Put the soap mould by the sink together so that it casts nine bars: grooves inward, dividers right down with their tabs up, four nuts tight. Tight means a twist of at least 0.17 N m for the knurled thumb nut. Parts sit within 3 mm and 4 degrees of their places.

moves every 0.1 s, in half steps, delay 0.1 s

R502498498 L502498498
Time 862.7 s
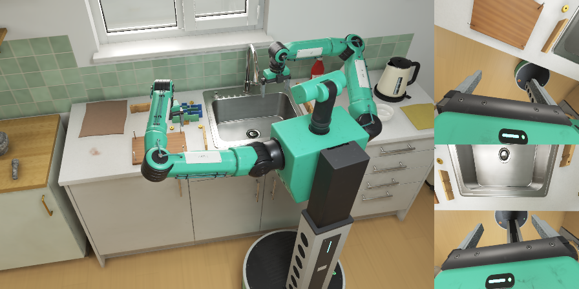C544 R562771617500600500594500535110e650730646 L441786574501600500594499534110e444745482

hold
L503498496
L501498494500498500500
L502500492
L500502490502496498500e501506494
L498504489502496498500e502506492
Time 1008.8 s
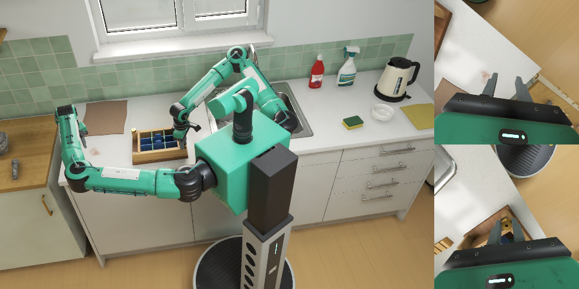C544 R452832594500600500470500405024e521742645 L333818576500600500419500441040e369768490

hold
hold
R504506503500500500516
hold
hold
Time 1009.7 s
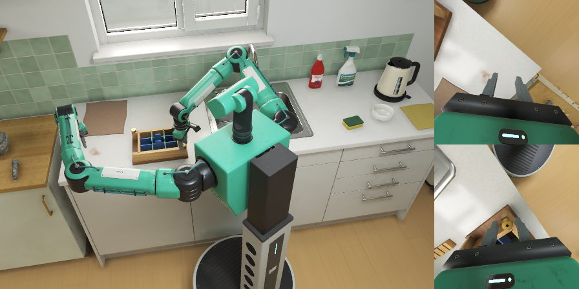C544 R452831594500600501468501405040e521742645 L333818576500600500419500441040e369768490

R504442540500494500500
R507454569500488500500
R508476595500484500500e552506525
R509494608498482500500e552518527
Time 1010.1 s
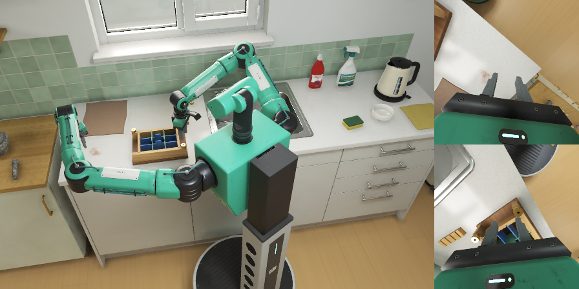C544 R452821604500600501475501403040e528738648 L333818576500600500419500441040e369768490

R508500614500480500500
R507500611500480500500
R507502611500480500500
R509502612500480500500
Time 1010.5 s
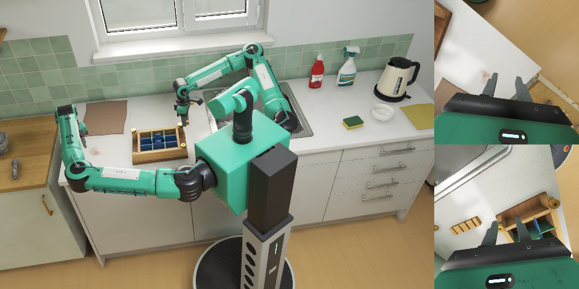C544 R453821628500600500489499401040e539742653 L333818576500600500419500441040e369769490

R509504612502480500500
R509506612502480500500
R509506612502480500500
R509508612500480500500e503522507
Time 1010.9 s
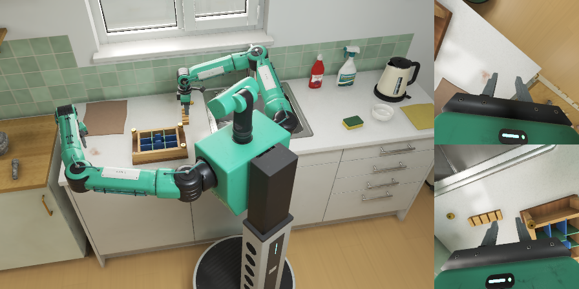C544 R454822652500600500504500400040e546748656 L333818576500600500419500441040e369769489

R507510609500480500500
R507512609502480500500
R507514611502480500500
R507514611502480500500
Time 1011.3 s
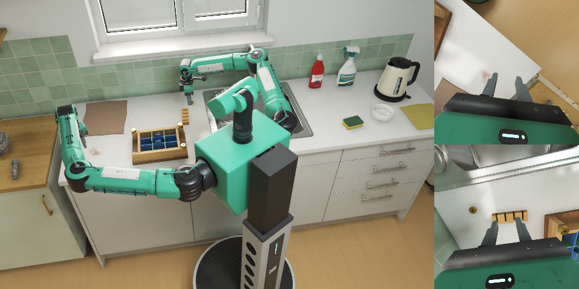C544 R455824676500600499518499402040e546753658 L333818576500600500419500441040e369768489

R507514609502480500500
R506524595502482500500
R505538570502488500500
R504546542502492500500
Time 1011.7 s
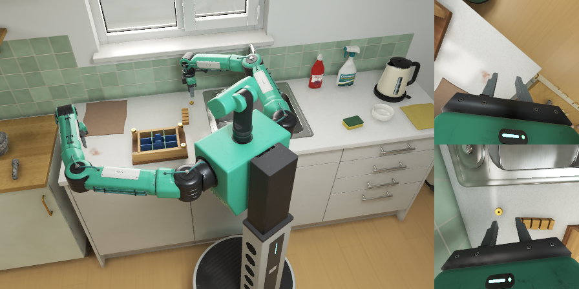C544 R456829698500600499531499405040e541760658 L333818576500600500419500441040e369768489

R504544519
R501530504
R500512498
hold
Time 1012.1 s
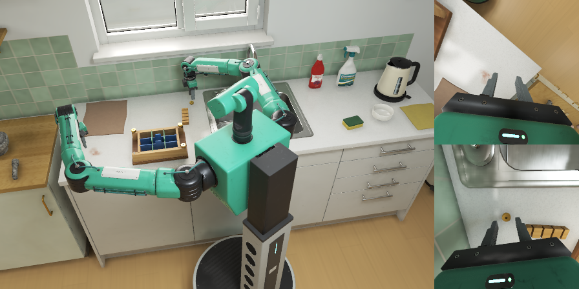C544 R456837702500600500533500406040e538766658 L333818576500600500419500441040e369768489

hold
hold
hold
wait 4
R500512498
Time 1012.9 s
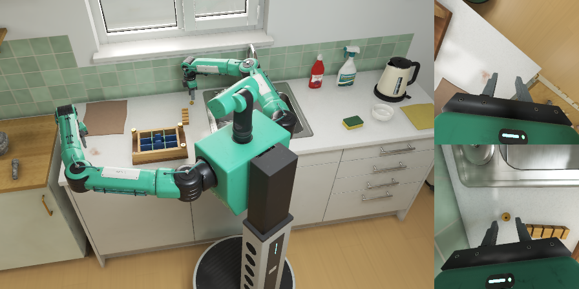C544 R456837702500600500533500406040e538766658 L333818576500600500419500441040e369768489

R496528497
R496542497
R500546500
R502540500
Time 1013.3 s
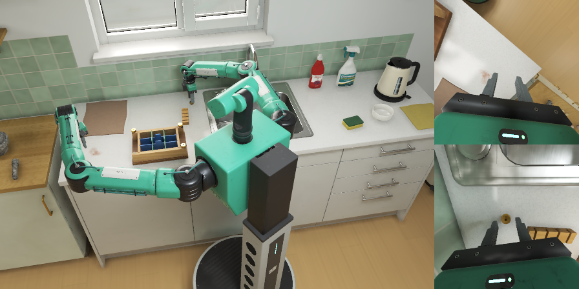C544 R455844701500600500533500406040e536769657 L333818576500600500419500441040e369768489

R504528499
R502512498
hold
hold
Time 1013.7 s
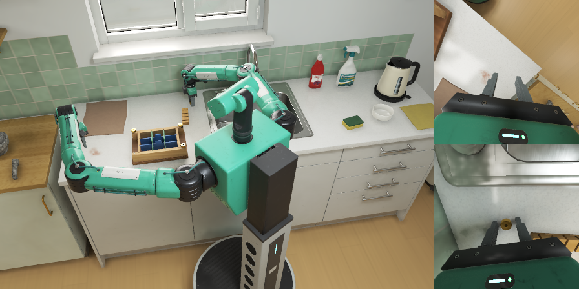C544 R455849702500600500533500406040e535773657 L333818576500600500419500441040e369768489

R502498498500498500460
hold
hold
hold
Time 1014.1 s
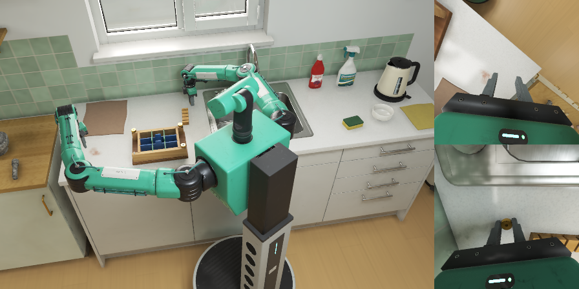C544 R455849702500600500534500406024e535773657 L333818576500600500419500441040e369768489

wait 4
R502476498
R502452498
R502428498
R503420494e496462497
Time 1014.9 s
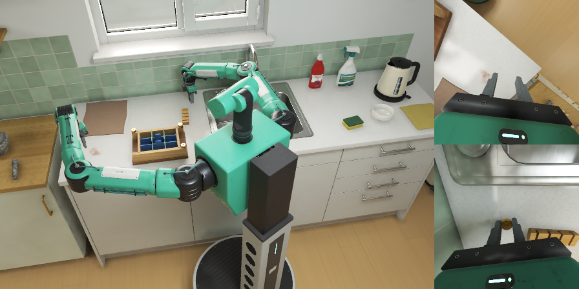C544 R455843702500600500534500406024e536771657 L333818576500600500419500441040e369768489

R494420480500494500500e495460495
R483430462500484500500e489464494
R468450437500472500500e485472491
R457472416498462500500e478484489
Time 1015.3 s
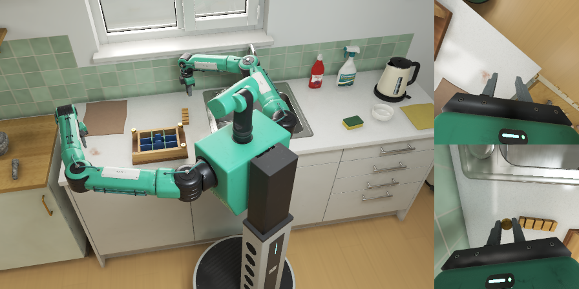C544 R452828696500600501541501409024e537761657 L333818576500600500419500441040e369768489

R451486405498458500500e470490488
R450486402498458500500
R450488402500458500500
R450488402500458502500
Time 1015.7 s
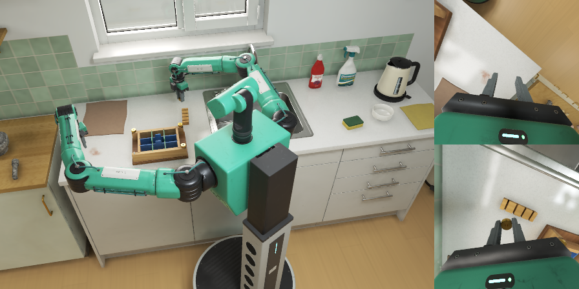C544 R442825676501600500567500425024e533757655 L333818576500600500419500441040e369769489

R452488403498458502500
R452488403498458500500
R452488403500458500500
R450490402500458500500
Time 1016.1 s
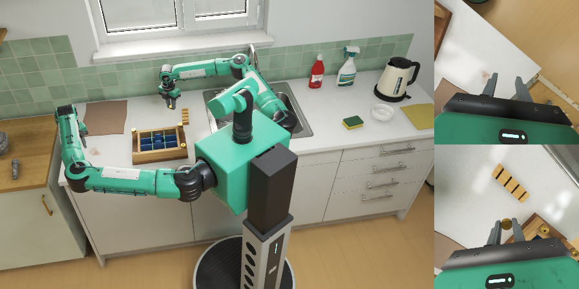C544 R431823656500600500586500449024e525756651 L333818576500600500419500441040e369769489

R450492402498458500500
R450492402498458502500e440496464
R453494405500458502500e442496462
R454494403500458500500
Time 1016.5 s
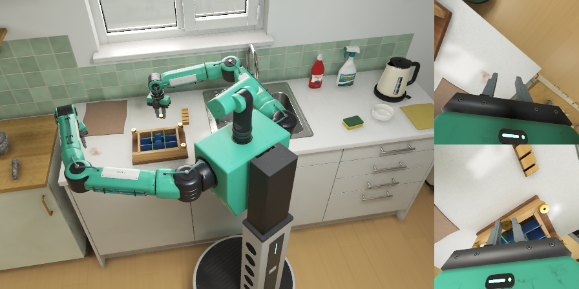C544 R420821636500600500598500478024e514755645 L333818576500600500419500441040e369768489

R452496403500458500500
R450496402500458502500
R450496402500458502500
R453496405500458500500
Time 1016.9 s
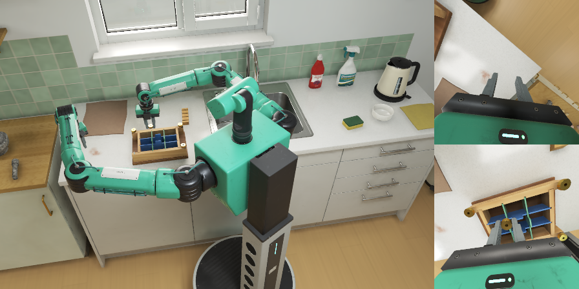C544 R409821615500600500600500510024e501756636 L333818576500600500419500441040e369768489

R451496405500458500500
R451498405500458502500
R453500407500460502500
R460502415500462500500
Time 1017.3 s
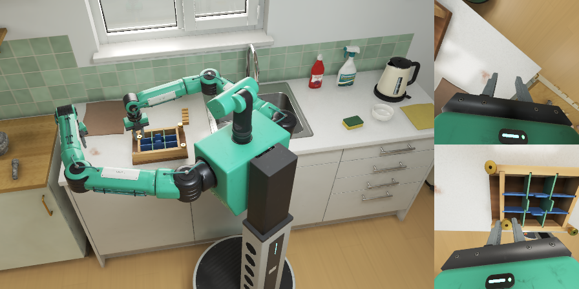C544 R398821595500600500592500540024e489758623 L333818576500600500419500441040e369768490

R473512442500474500500
R489522471500488502500
R499518494
hold
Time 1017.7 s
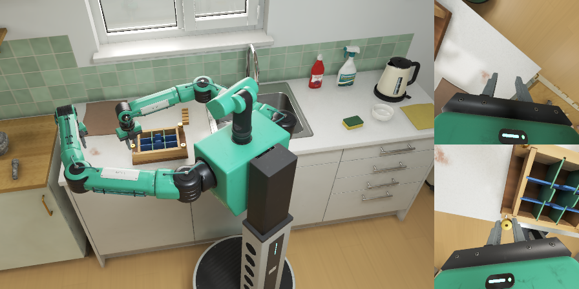C544 R392824584500600500584500554024e481761613 L333818576500600500419500441040e369768490

R504498501500500500500
hold
hold
hold
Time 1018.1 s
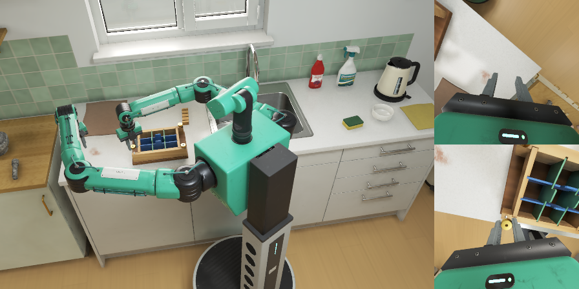C544 R392825584500600500584500554024e481762613 L333818576500600500419500441040e369768490

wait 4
R504496501
hold
hold
hold
R505508497
R505516497502500502500
R505518497
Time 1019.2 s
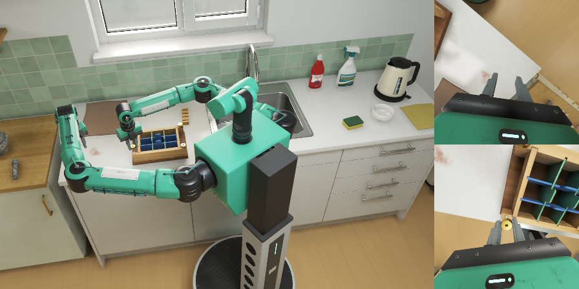C544 R392825584500600500584500554024e481762613 L333818576500600500419500441040e369768490

R505516497
R505514497
R504510499
R504510499
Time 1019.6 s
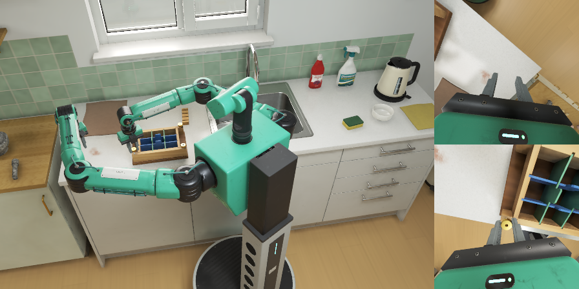C544 R393830584499600500584500554024e481764614 L333818576500600500419500441040e369768490

R502512500500500502500
R502512500
R504510501
hold
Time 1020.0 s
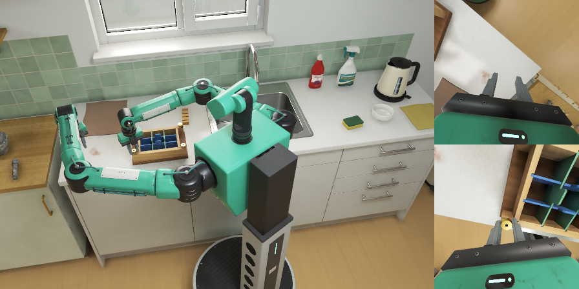C544 R392832584499600500584501554024e481765614 L333818576500600500419500441040e369768490

R506502501500508500500
R506502501500546500500
R506502501500586500500e494496491
R504502501498608500500
